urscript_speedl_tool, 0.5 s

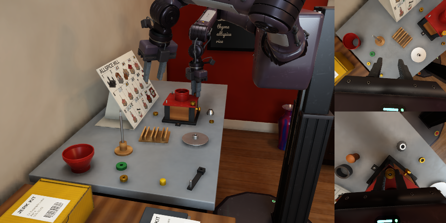R 134 448 1245, 1 100 0, 53 -1 -85, 23. L -49 250 861, -20 95 24, 86 5 51, 40. Base. Camera 553, 0 40 92, 100 1 0

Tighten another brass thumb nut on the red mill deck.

speedl(in_tool([0.000, 0.000, 0.000, 0.00, 0.00, 0.00]), a=5) # right
rq_move(162) # right
speedl(in_tool([0.000, 0.000, 0.000, 0.00, 0.00, 0.00]), a=5) # left
rq_move(162) # left
set_base([0.000, 0.000, 0.000])
